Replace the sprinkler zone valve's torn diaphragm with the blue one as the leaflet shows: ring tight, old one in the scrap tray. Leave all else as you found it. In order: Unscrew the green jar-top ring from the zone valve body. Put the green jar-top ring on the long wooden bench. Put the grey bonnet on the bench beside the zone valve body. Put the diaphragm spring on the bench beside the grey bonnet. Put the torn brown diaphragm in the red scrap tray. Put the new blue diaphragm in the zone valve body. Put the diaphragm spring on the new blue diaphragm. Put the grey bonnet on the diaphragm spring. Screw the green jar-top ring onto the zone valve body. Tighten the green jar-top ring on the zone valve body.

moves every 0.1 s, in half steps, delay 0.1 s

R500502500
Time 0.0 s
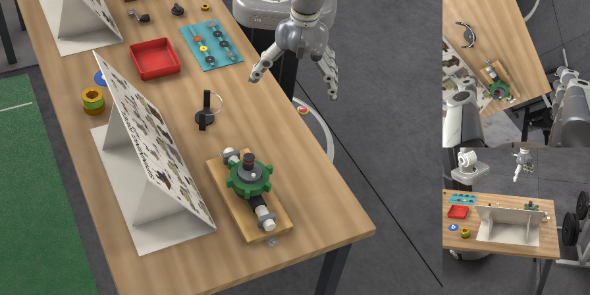C550 R552754517500600500599500485152t500408676i530590678m500590678r470590678e548659612

R497504496500512500500
R492508489500528500500
R484512478500552500500
R479516469500578500500
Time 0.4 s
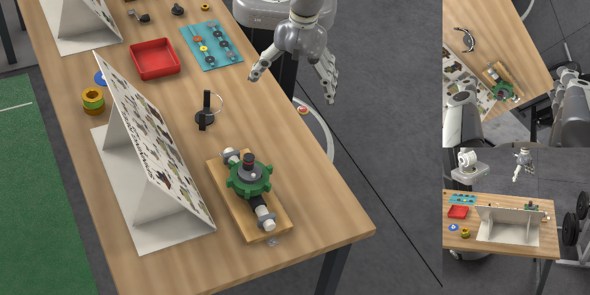C550 R550755514500600500593500463152t500408676i530590678m500590678r470590678e548660609

R474520464500592500500
R474522462500598500500
R472522462500602500500
R472520460498602500500
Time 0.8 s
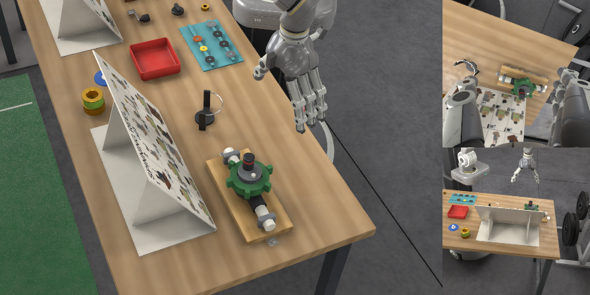C550 R544759506500600501542501409152t500408676i530590678m500590678r470590678e548664600

R474520460498600500500
R474522462498602500500
R472522462498602500500
R472520460498602500500
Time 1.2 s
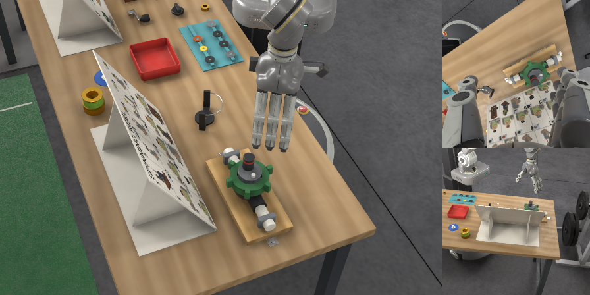C550 R538763497500600500465500406152t500408676i530590678m500590678r470590678e548668591

R474520460500602500500
R474522460500600500500
R472522460498600500500
R472520462498602502500
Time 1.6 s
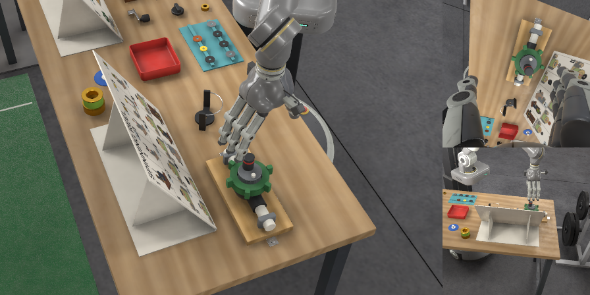C550 R532767488500600501409501459152t500408676i530590678m500590678r470590678e550674581

R474520462498600502500
R474520462498596500500
R476518465498586500500
R480516473498572500500
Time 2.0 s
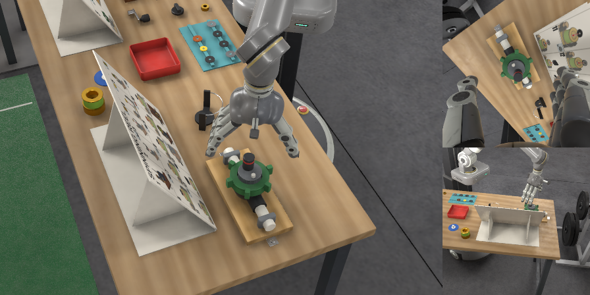C550 R526771479500600501405500532152t500408676i530590678m500590678r470590678e552682572

R487512480498552500500
R490508487500532500500
R495506495500518500500
hold
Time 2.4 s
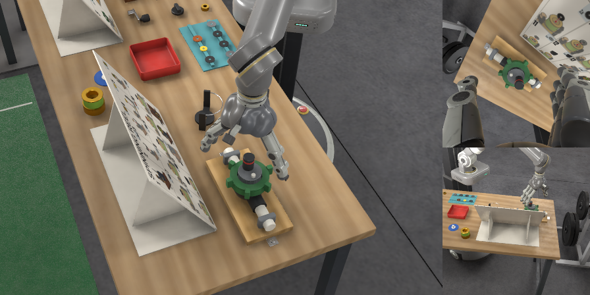C550 R524773476500600501419500558152t500408676i530590678m500590678r470590678e553685568

R500502500
hold
hold
hold
hold
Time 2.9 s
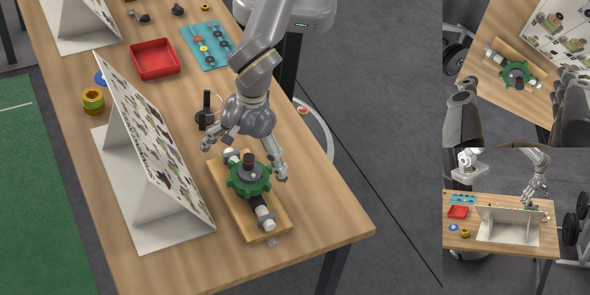C550 R524773476500600500419500558152t500408676i530590678m500590678r470590678e553685568

hold
hold
R500504502
hold
R500504500
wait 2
R503508504500514500500t500505500i500495500m500495500r500495500
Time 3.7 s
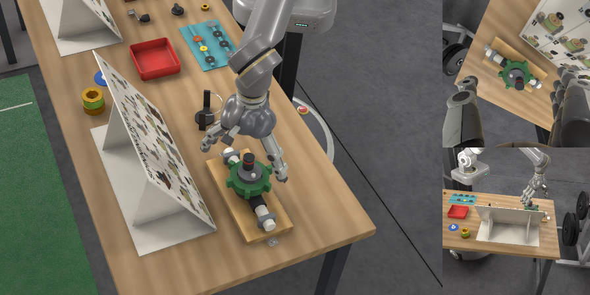C550 R524773476500600500419500558152t500408676i530590678m500590678r470590678e553685568

R503514508500532500500t500512500i500488500m500488500r500488500
R508524511500554500500i500489500m500489500r500489500
R510532513500572500500t500502500i500501500m500501500r500501500
R510536515500582502500t500509502i500497501m500497501r500497501
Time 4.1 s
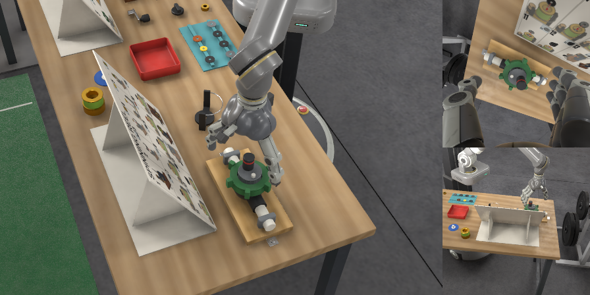C550 R525777478501600500441500581137t500418676i530579679m500579679r470579679e557686568

R510538515500588502500t500501499i500498499m500498499r500498499
R510538515500590500500t500502499i500497499m500497499r500497499
R508540513500590500500t500499499i500501499m500501499r500501499
R505542509500586502500t500510502i500495501m500495501r500495501
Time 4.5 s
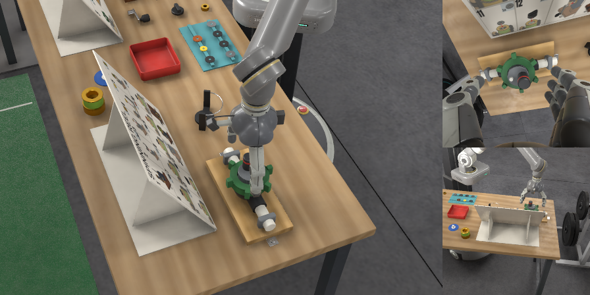C550 R527785481500600500505500600134t500420676i530578678m500578678r470578678e565688567

R503542506500578502500t500500499i500499500m500499500r500499500
R500542502500562500500t500504501i500496501m500496501r500496501
R498540500500544500500t500495498i500502499m500502499r500502499e526524488
R500532500500522500500t500497499e527520492
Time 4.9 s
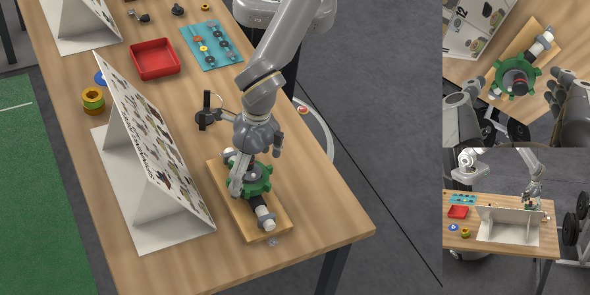C550 R527793482500600500557500582129t500424677i530576679m500576679r470576679e572694564

R502522500500506500500t500497499e518510497
R500512500i500501500m500501500r500501500e507500503
Re501496506
hold
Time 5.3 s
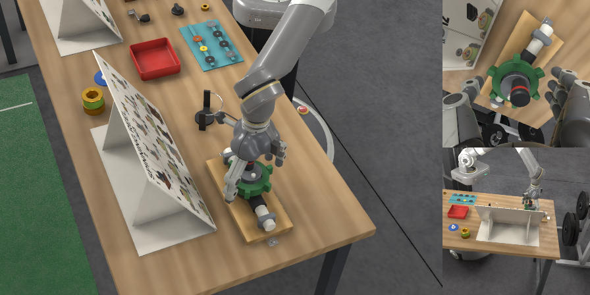C550 R528797482500600500562500578134t500421676i530578678m500578678r470578678e574697562

hold
hold
hold
Rt500509500i500491500m500492500r500492500
Rt500512500i500488500m500488500r500488500
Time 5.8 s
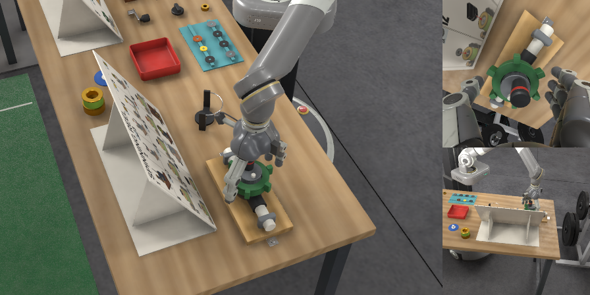C550 R528797482500600500562500579131t500422676i530576678m500576678r470576678e574697562

Rt500511500i500488500m500488500r500488500
Rt500507500i500488500m500488500r500488500
Rt500504500i500488500m500488500r500488500
Rt500505500i500488500m500488500r500488500
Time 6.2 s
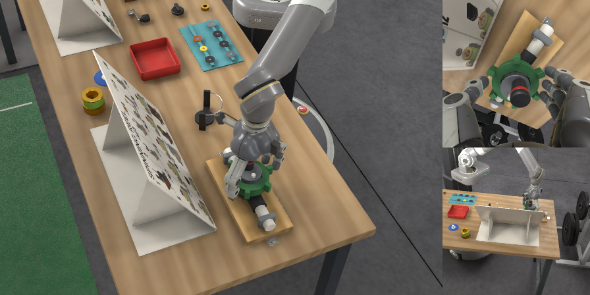C550 R528797482500600500562500579105t500432676i530560678m500561678r470561678e574697562

Rt500507500i500499500m500488500r500488500
Rt500509500i500501500m500488500r500501500
Rt500510500i500502500m500488500
Rt500505500m500501500
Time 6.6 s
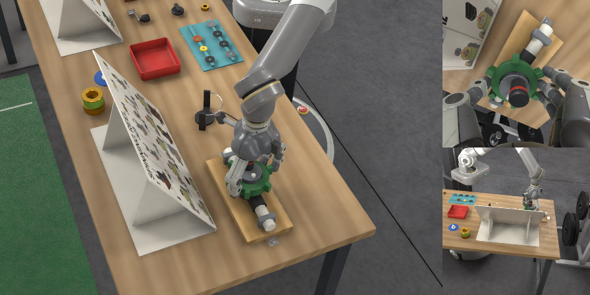C550 R528797482500600500562500579090t500439676i530560678m500552678r470558678e574697562

Rt500506500i500494500m500495500r500492500
Rt500515500i500488500m500488499r500488500
Rt500524498i500484499m500483498r500484499
hold
R498502498498486500500t500526497i500485499m500482498r500484499
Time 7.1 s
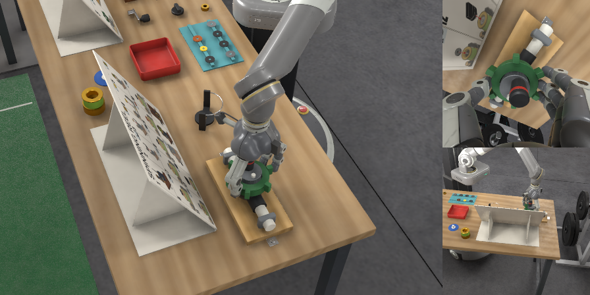C550 R528797482500600500562500579088t500441676i530557678m500552678r470556678e574697562

R498500498498462500500
R496500501500434500500
R496500501500412500500i500485500
R496498499498402500500
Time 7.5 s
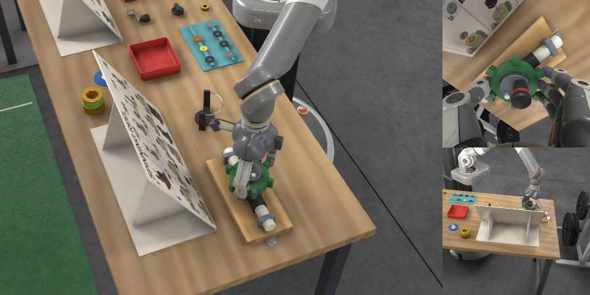C550 R528797482500600500520500598087t500441676i530557678m500552678r470556678e569693564

R496498499498398500500
R496498499500396500500
R498498498500396500500
R498498498498398500500
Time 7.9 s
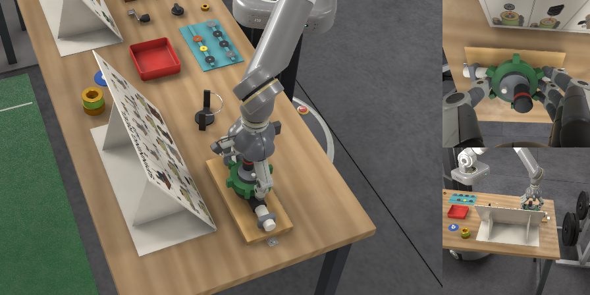C550 R527797482500600501444499583087t500441676i530557678m500552678r470556678e561690565

R497498496498398498500
R497498496500398498500
R499498496500398498500
R499498496500398498500
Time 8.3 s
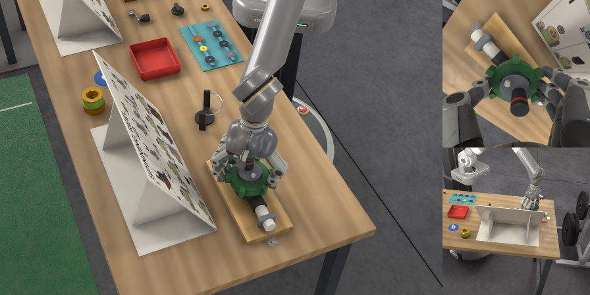C550 R527797482500600501402499519087t500441676i530557678m500552678r470556678e554687567

R500498498500398498500
R502498498500400498500
R502498498500400498500
R502498498500398498500
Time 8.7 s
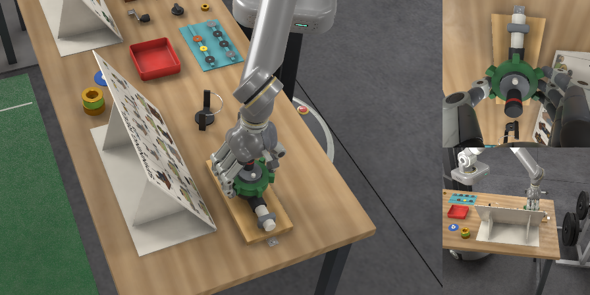C550 R527797481499600500417499444087t500441676i530557678m500551678r470556678e547686568

R502498500500398498500
R502498500502400498500
R502498500502400500500
R502498502500398500500
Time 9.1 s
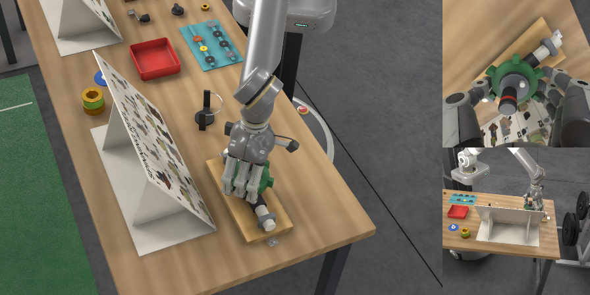C550 R527797481499600500482500402087t500441676i530557678m500551678r470556678e541686569

R502498502502398500500
R502498502502400500500
R503498504502400500500
R501498504502398500500
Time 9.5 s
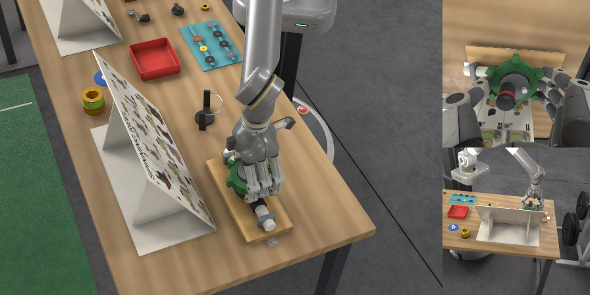C550 R528797481500600499557500418087t500441676i530557678m500551678r470556678e535686570

R501498504502398500500
R501496504500400500500
R499496504500400500500
R499496504500398502500
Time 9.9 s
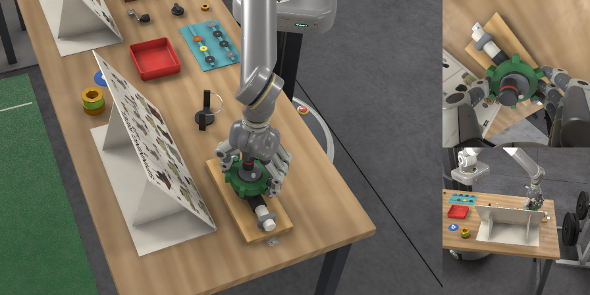C550 R528796481501600500598499482087t500441676i530557678m500551678r470556678e529686571

R499496504500398502500
R497496505500400500500
R496496503500400500500
R496496503500408502500
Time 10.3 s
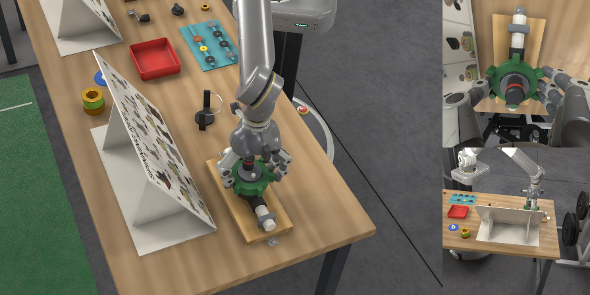C550 R528796482501600500582499557087t500441676i530557678m500551678r470556678e523688571

R496496503500424502500
R496496501498450500500
R496496501498480500500
R496498501500496500500
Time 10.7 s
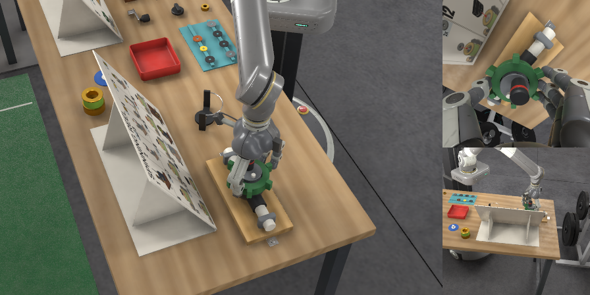C550 R528796482500600500553500585087t500441676i530557678m500551678r470556678e520688572

hold
hold
R500502502500500500500
hold
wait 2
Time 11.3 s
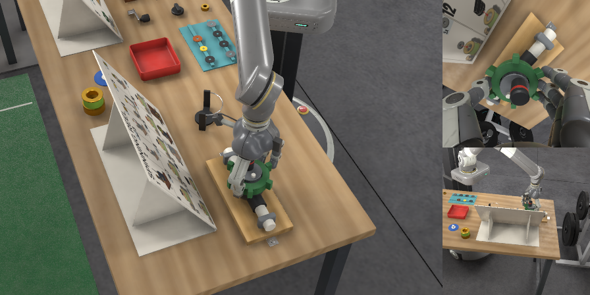C550 R528796482500600501552499585088t500440676i530557678m500551678r470556678e520689572

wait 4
R500502500t500518499i500490500m500488499r500489500
Rt500505500i500497500m500497500r500497500
Rt500499500i500501500m500501500r500501500
Rt500498500i500502500m500502500r500502500
Rt500497500i500503500m500503500r500503500
Rt500496500i500505500m500505500r500504500
Rt500489500i500514500m500517500r500514500
Rt500486500i500516500m500520500r500517500
Ri500512500m500517500r500513500
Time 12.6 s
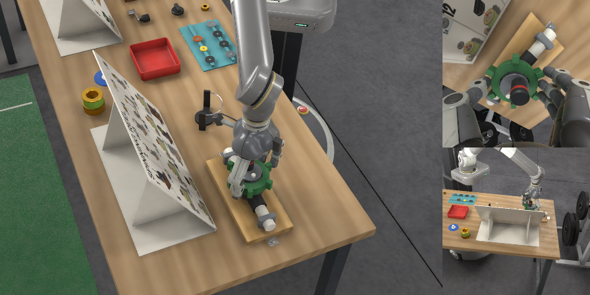C550 R528796482500600501553499585108t500432676i530567678m500563679r470566678e520689572

Rt500491500i500505500
hold
Rt500498500
hold
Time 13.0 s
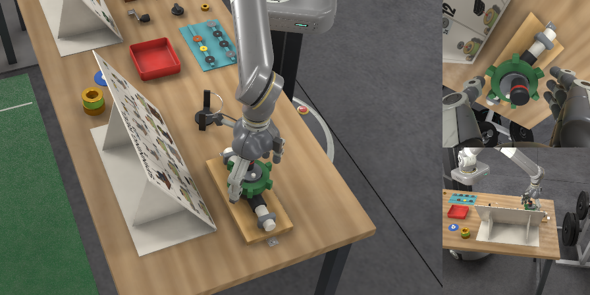C550 R528796482500600501553499585130t500422676i530576678m500575678r470575678e520689572

Rt500501500
R500502500500506500500
R498500500498530500500
R498496498498556502500
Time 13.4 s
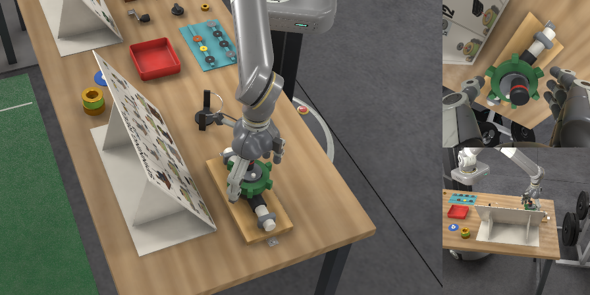C550 R528796482500600500561500579130t500422676i530576678m500576678r470575678e521688572

R500498498500578502500
R502502498500592500500
R500502498500598500500
R500500500500600500500
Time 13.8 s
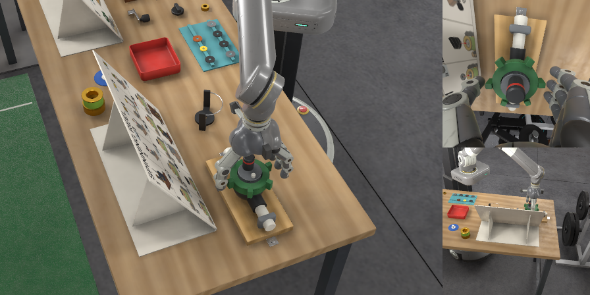C550 R528796482500600500597500523130t500422676i530576678m500576678r470575678e526687571

R500502498500600500500
R500502498500598500500
R500502498500598500500
R500502500500600500500
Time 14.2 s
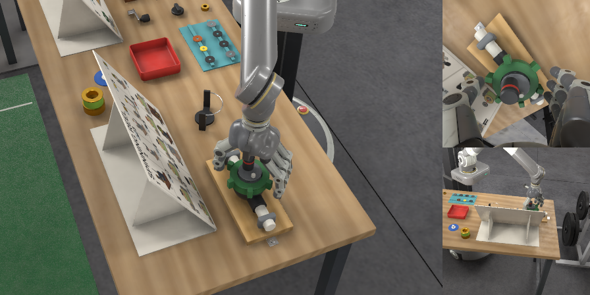C550 R528796481500600500586500448130t500422676i530576678m500576678r470575678e532686570

R498502500500600500500
R498502498500598500500
R498502498500598500500
R498504500500598502500
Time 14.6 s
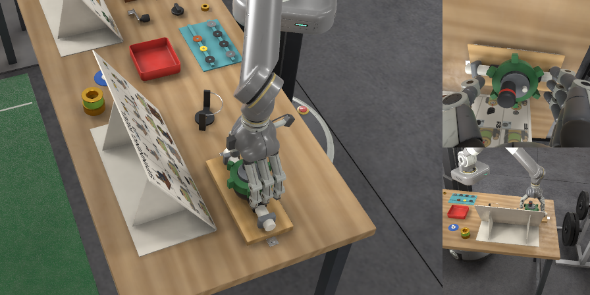C550 R527796481500600500525500403130t500422676i530576678m500576678r470575678e537686569

R498502502500598502500
R498502502500598500500
R498502500500598500500
R498504500500600500500
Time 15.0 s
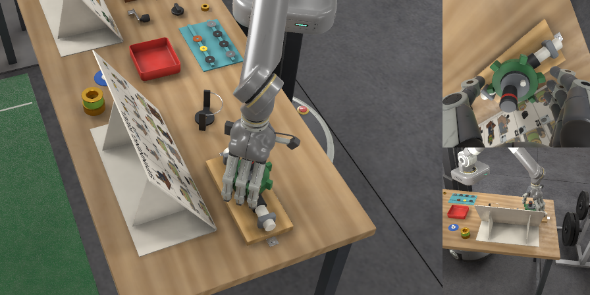C550 R527796481500600500450500413130t500422676i530576678m500576678r470575678e544686568

R500502502500600500500
R498502502500598500500
R498502502500598500500
R500504502500598500500
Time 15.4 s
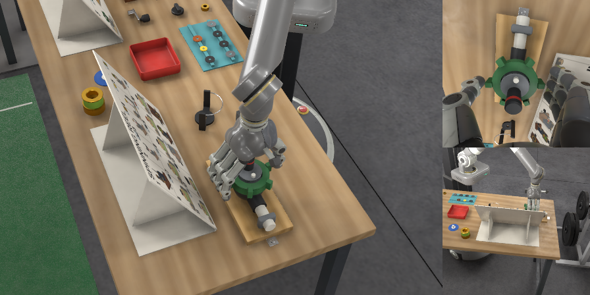C550 R527796482500600500404500473130t500422676i530576678m500576678r470575678e550686567

R500502502500598502500
R500502502500600502500
R502502502500598500500
R500502502500598500500
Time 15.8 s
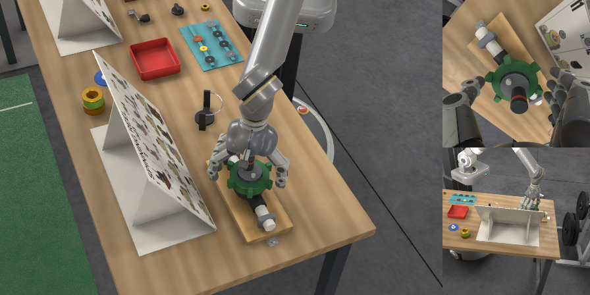C550 R527796482500600500412500548130t500422676i530576678m500576678r470575678e557688566

R500502502500600502500
R502502502500600502500
R504502501500598500500
R502504500500598500500
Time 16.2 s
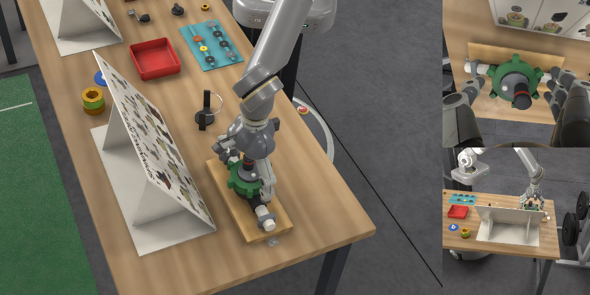C550 R527796482500600500471500596130t500422676i530576678m500576678r470575678e564690565

R502504500500598502500
R502502500500594502500
R502502500500580500500
R500502500500560500500
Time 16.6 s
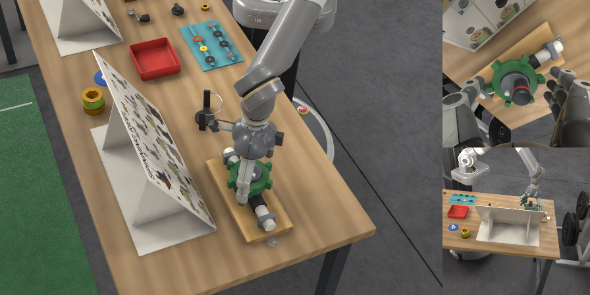C550 R528796482500600500541500591130t500422676i530576678m500576678r470575678e572694563

R500502500500532500500
hold
hold
Rt500501500r500499500
Rt500509500i500492500m500492500r500491500
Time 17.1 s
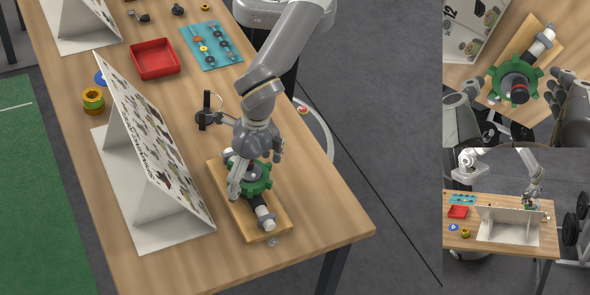C550 R528796482500600500553500585130t500422676i530576678m500576678r470575678e573695563

Rt500512500i500489500m500489500r500488500
Ri500489500m500489500r500488500
Rt500507500i500489500m500489500r500488500
Rt500505500i500489500m500489500r500488500
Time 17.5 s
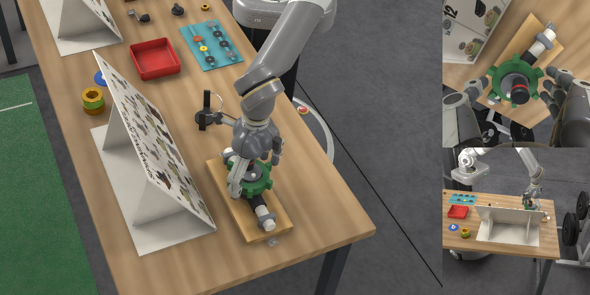C550 R528796482500600500553500585109t500433676i530565678m500565678r470563678e573695563

Rt500505500i500489500m500489500r500488500
Rt500507500i500488500m500489500r500501500
Rt500509500i500502500m500488500r500502500
Rt500501500m500488500
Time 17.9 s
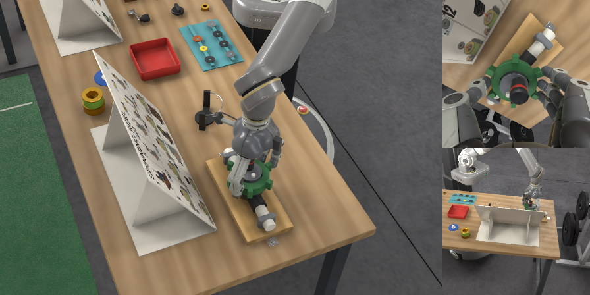C550 R528796483500600500553500585091t500437676i530557678m500552678r470558678e573695563

Rt500503501i500496500m500498500r500496500
Rt500513500i500488500m500493499r500490500
Rt500524499i500485500m500488499r500486500
R498502498500484500500t500525498i500486499m500486498r500486499
R498502498500458500500t500527498i500484499m500484498r500484499
R496500501498432500500i500483499m500483498
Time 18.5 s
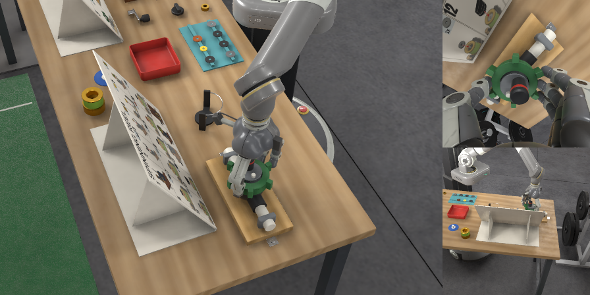C550 R528796482500600500545499589088t500440676i530557678m500551678r470556678e572694563

R496500499498412500500
R496500499500402500500m500484498
R498500498500400500500
R497500496498400500500
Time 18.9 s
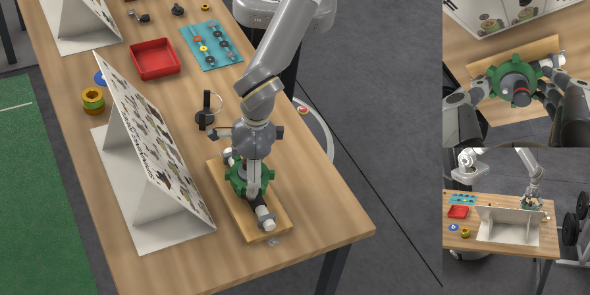C550 R527796483500600501479499598087t500440676i530557678m500551678r470556678e565690565

R497500496498400500500
R497500496500400500500
R499500496500400498500
R499500496500400498500
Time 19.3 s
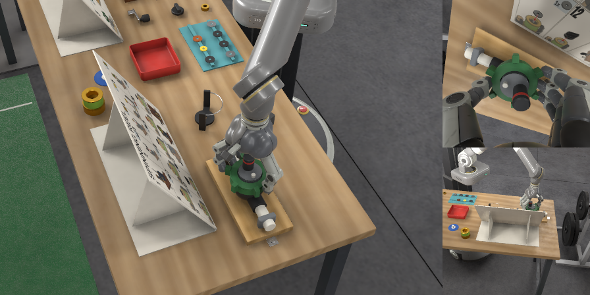C550 R527795482499600501417499555087t500440676i530556678m500551678r470556678e557688567

R501500496500400500500
R502500498500400498500
R502500498500400498500
R502500498500400498500
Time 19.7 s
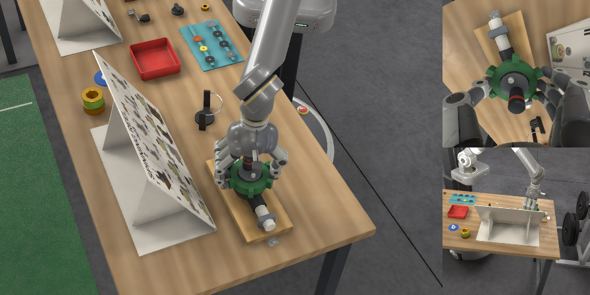C550 R526795482500600500402500481087t500440676i530556678m500551678r470556678e550686568

R504500497500400498500
R504500499500400498500
R504500499500402498500
R504500501502402500500
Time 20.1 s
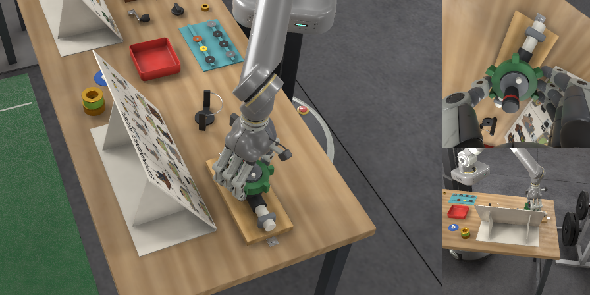C550 R527795481500600500444499417087t500440676i530556678m500551678r470556678e544685569

R504500501502400500500
R502500502502400498500
R503500504502402498500
R503500504500402500500
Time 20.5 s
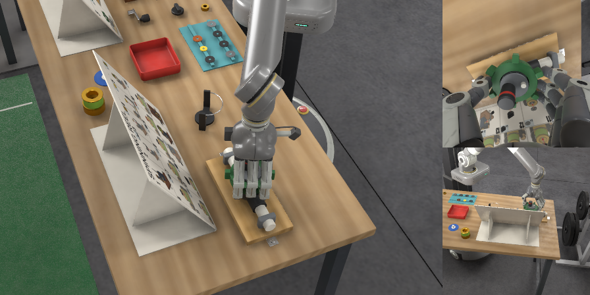C550 R527795481500600500518500402087t500440676i530556678m500551678r470556678e538685570

R503500504500400500500
R501500504502400500500
R501500504502402500500
R501500504500402500500
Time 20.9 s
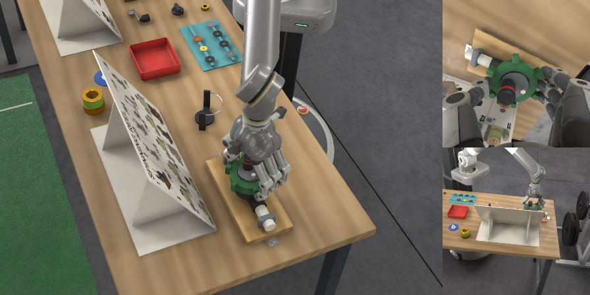C550 R528795481500600500582500442087t500440676i530556678m500551678r470556678e532686571

R499500504500400500500
R499500504500400502500
R499500504500402502500
R496500503500402500500
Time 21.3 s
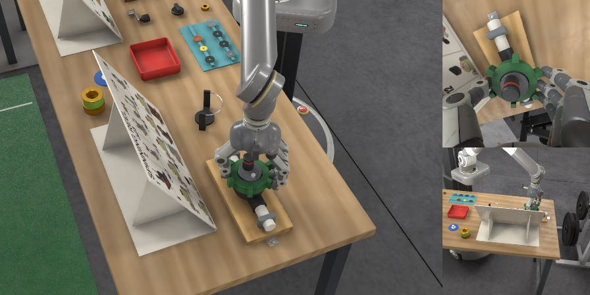C550 R528795482500600500599500516087t500440676i530556678m500551678r470556678e527686572

R496500503500400500500
R496500503500410502500
R496500501500428502500
R496498501500454500500
